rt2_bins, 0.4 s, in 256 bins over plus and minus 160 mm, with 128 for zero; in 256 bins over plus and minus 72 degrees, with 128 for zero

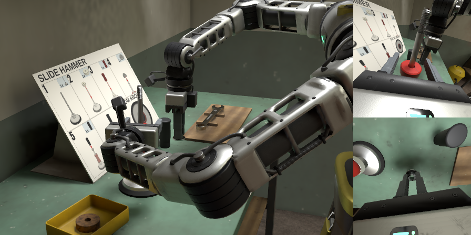R 443 -153 87, 1 0 -100, 1 -100 0, 18. L 499 -21 157, 8 -100 -6, -100 -8 0, 66. Base. Camera 176 963 546, 22 -91 -34, -97 -24 -1

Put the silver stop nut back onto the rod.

0 128 128 150 128 128 128 235 128 128 135 127 128 128 101 128 128 128
